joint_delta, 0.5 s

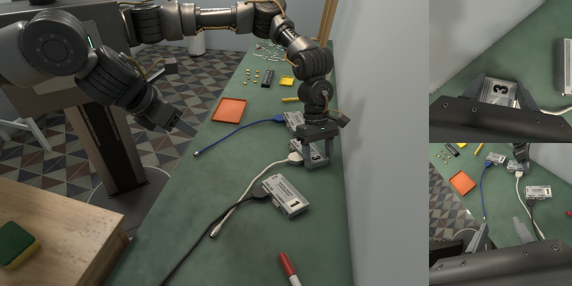R joints 95 -8 -75 77 -68 11 -105, 463 213 220, -13 60 -79, 97 24 2, 54. L joints 95 70 -114 81 -46 3 -85, 573 585 21, 43 -6 -90, -15 -99 0, 64. Torso joints 605. Camera 904 91 554, -69 31 -66, 44 90 -4

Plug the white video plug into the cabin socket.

L499500500500501500501518
